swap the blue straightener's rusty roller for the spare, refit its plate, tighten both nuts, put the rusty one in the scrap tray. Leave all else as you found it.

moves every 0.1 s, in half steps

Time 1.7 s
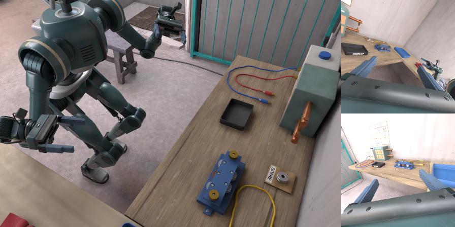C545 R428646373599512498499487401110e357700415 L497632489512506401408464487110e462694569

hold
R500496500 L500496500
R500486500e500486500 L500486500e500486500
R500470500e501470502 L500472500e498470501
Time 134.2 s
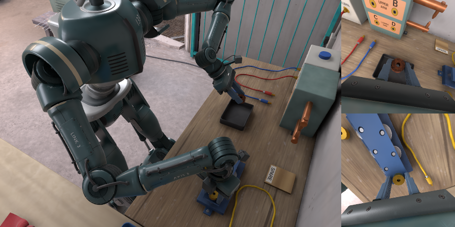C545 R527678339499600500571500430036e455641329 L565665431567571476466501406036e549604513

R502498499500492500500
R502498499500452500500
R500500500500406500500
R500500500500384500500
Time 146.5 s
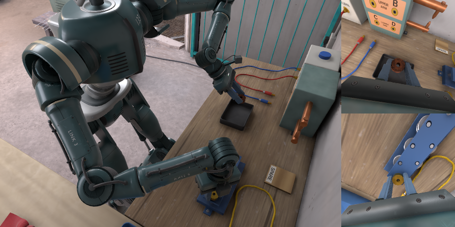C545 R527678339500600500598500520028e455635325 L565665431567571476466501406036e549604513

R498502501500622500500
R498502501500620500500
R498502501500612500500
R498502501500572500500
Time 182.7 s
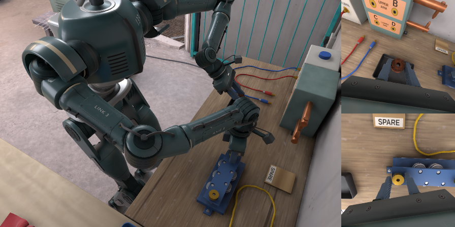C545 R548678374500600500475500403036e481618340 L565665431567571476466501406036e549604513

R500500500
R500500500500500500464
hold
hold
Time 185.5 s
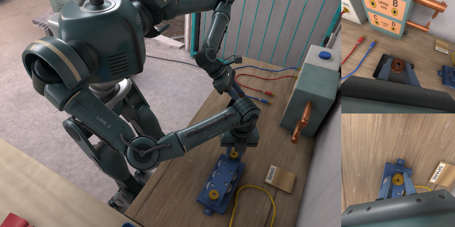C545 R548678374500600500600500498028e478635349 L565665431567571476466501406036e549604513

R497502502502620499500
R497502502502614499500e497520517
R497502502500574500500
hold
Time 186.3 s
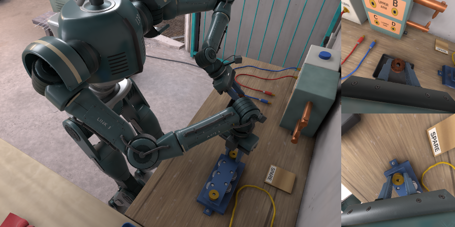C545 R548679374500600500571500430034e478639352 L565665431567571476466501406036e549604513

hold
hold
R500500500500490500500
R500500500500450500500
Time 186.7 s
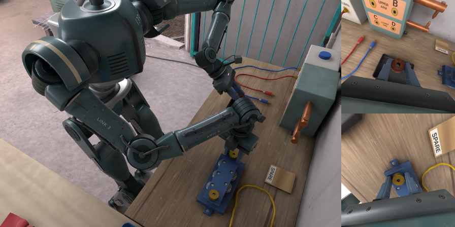C545 R548679374500600500575500434036e478639352 L565665431567571476466501406036e549604513

R500498500500408500500
R500498500500384500500
R500498500500380500500
R500500500500378500500e504476478
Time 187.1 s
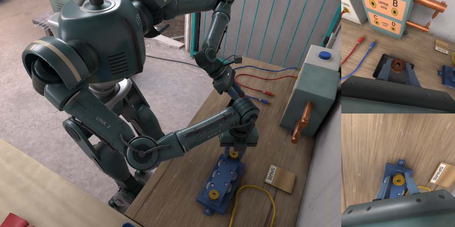C545 R548678374500600500600500510036e478636349 L565665431567571476466501406036e549604513

R500500500500378500500
R500500500500378500500
R500500500501380502500
R500498500501380502500
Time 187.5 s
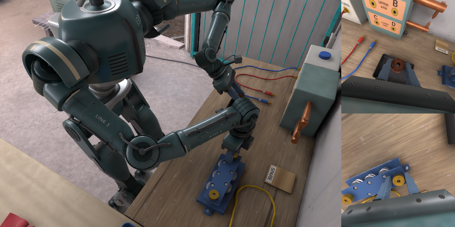C545 R548679374500600500565500576036e479632345 L565665431567571476466501406036e549604513

R500500500500378500500e504476488
R500500500500378500500
R500500500500378500500
R500500500500378500500
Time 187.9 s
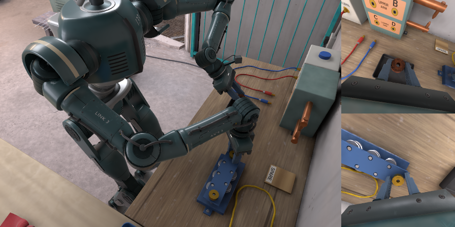C545 R548679374500600500483500599036e479627343 L565665432567571476466501406036e549604513

R500500500500380500500
R500498500500380500500
R500500500500380500500
R500500500500378500500e504480492
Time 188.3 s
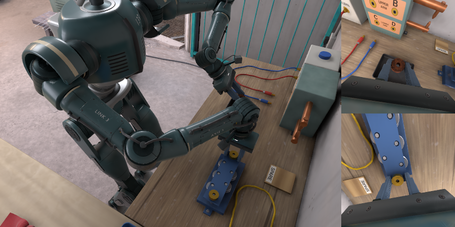C545 R547679374500600500409499541036e480625342 L565665431567571476466501406036e549604513

R500500500500378500500
R500498500500378500500
R501498502500378500500
R500500500499380498500
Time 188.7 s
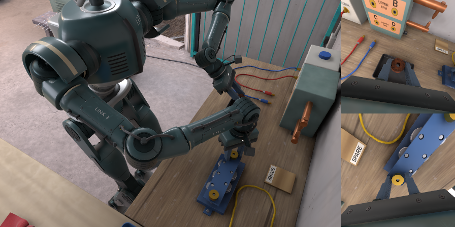C545 R548678374500600500406500466036e480621341 L565665431567571476466501406036e549604513

R500500500500380500500
R500500500500378500500e502482496
R502500499500386500500
R500500500500426500500
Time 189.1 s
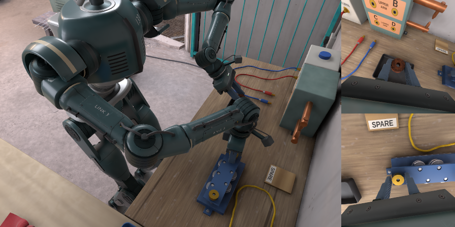C545 R548679374500600500470500405036e481618340 L565665432567571476466501406036e549604513

hold
hold
hold
R500500500500500500464
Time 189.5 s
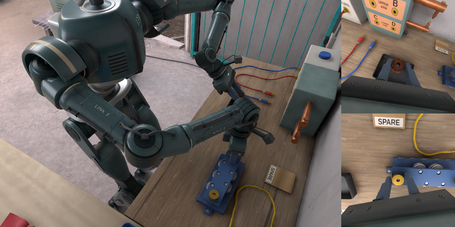C545 R548679374500600500475500403036e481618340 L565665432567571476466501406036e549604513

hold
hold
hold
R500500500500524500500
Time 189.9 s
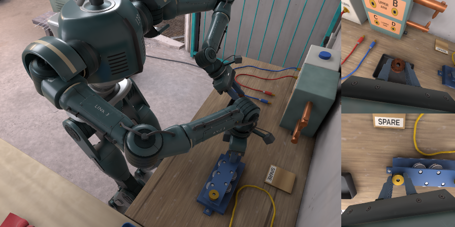C545 R548679374500600500474500403028e481618340 L565665431567571476466501406036e549604513

R500500500500568500500
R500500500500600500500
R500500500500610500500
R500500500500612500500e496510501
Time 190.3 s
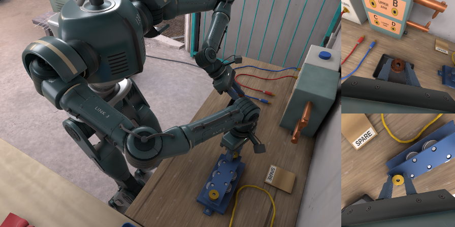C545 R548679374500600500418500442028e480620341 L565665431567571476466501406036e549604513

R500500500500614500500
R499500498500614500500
R499500498500612500500e496510501
R497500499500612500500
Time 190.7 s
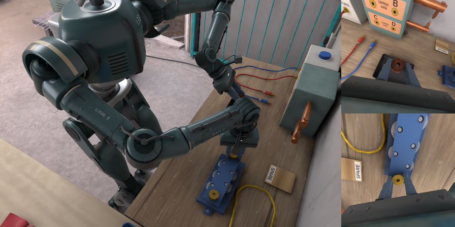C545 R548679374500600500402500520028e480622342 L565665432567571476466501406036e549604513

R497500499500612500500
R497500499500614500500
R497502499500614500500
R497502499500614500500e497510502
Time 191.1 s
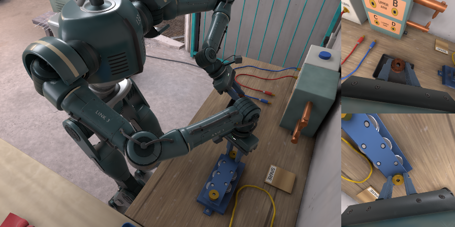C545 R548679374500600500447500585028e480626343 L565665431567571476466501406036e549604513

R497502499500612500500
R497502499500612500500
R497502499500612500500
R496502501500612500500
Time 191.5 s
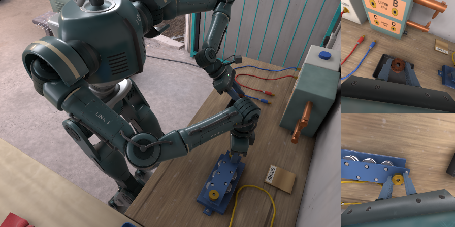C545 R548679374500600500524500597028e479628344 L565665432567571476466501406036e549604513

R496502501500612500500
R496502501500614500500
R496502501500614500500e496516508
R496502501500602500500
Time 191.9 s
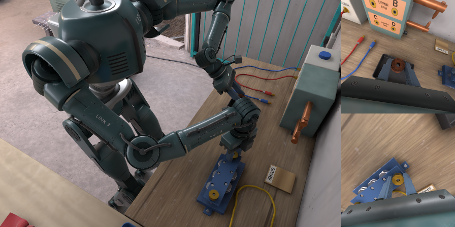C545 R548679374500600500587500549028e479632346 L565665431567571476466501406036e549604513

R497502502500584500500
R497502502500570500500
R497502502500564500500
R497502502500564500500
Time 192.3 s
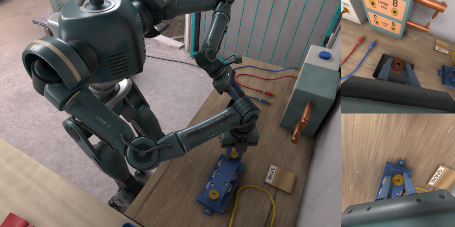C545 R548679374500600500600500501028e478635348 L565665431567571476466501406036e549604513

R497502502500566500500
R498502501501554502500
R497502499501530502500
hold
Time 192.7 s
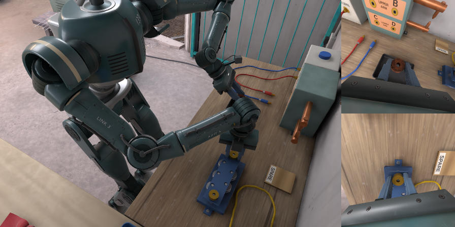C545 R548679374500600500596500473029e478637350 L565665432567571476466501406036e549604513

hold
R497502499500502500515
hold
R497500499500500500500
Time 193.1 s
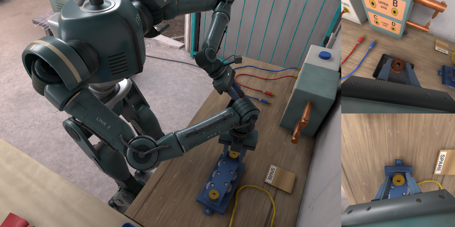C545 R548679374500600500596500472041e478637350 L565665431567571476466501406036e549604513

hold
R500496500
R499470498e506484491
R496446491e505476482
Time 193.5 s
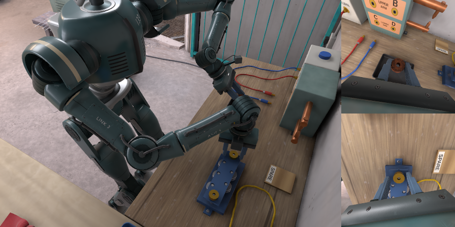C545 R547675374500600500596500472044e478636349 L565665431567571476466501406036e549604513

R479452459e485478454
R458476425e460476421
R446494404500500500500e442478409
R445500402e434488422
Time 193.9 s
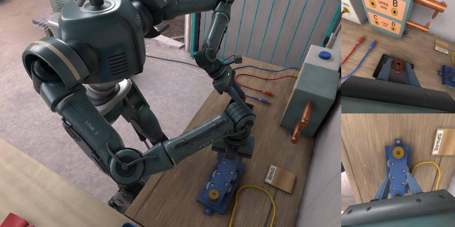C545 R539670358500600500596500472044e471631336 L565665431567571476466501406036e549604513

R446502404e432498437
R448502407e435500448
R457502423e448498460
R469502444e462496473
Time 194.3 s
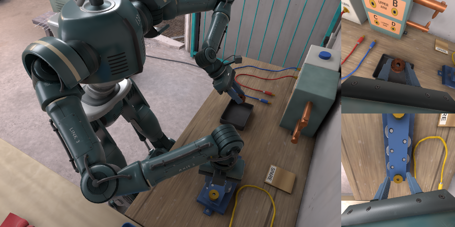C545 R529671341500600500596500472044e458631324 L565665431567571476466501406036e549604513

R484500470
hold
hold
hold
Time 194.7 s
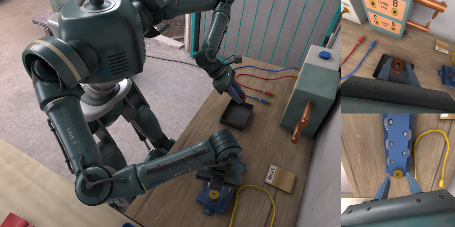C545 R527671338500600500596500472044e455630323 L565665432567571476466501406036e549604513

hold
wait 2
R498518501500518500500
R498534501500532500500
R500540500500526500500
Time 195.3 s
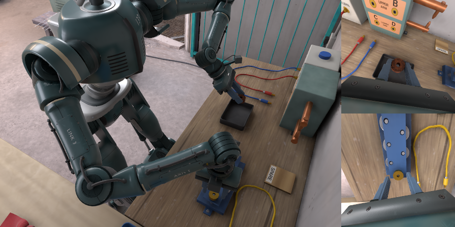C545 R527674338500600500592500461044e455632323 L565665431567571476466501406036e549604513

R500532500
R500518500
R500508500
hold
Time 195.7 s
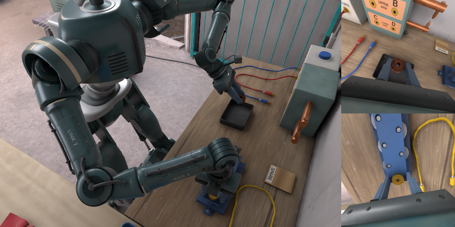C545 R527678338500600500590500457044e454634324 L565665431567571476466501406036e549604513

hold
R500500500500500500460
R500498500500500500460
R500498500500500500460
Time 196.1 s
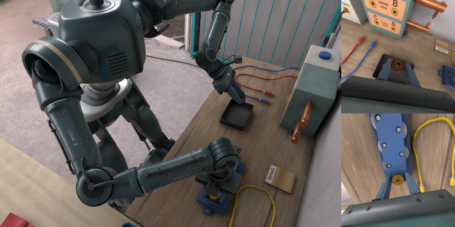C545 R527678338500600500590500457033e454634324 L565665431567571476466501406036e549604513

R500500500500500500466
R500500500
hold
R500500500500502500500
R500500500500516500500
